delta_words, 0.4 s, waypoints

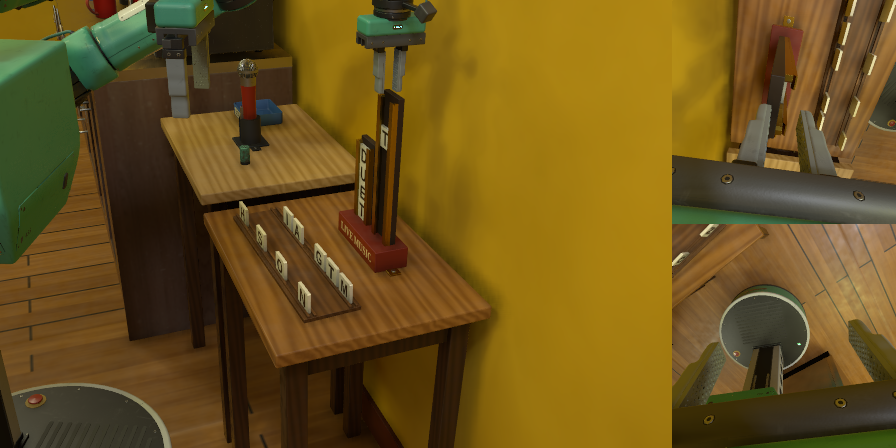R -178 277 878, 0 100 0, -4 0 -100, 110. L 100 369 1232, 0 100 0, -93 0 -37, 24. Base. Camera 725, 1 47 88, 100 -2 0

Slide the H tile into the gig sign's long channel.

R right 0 tipaway 0 L right 1 up 7 tipaway 0 B500500500
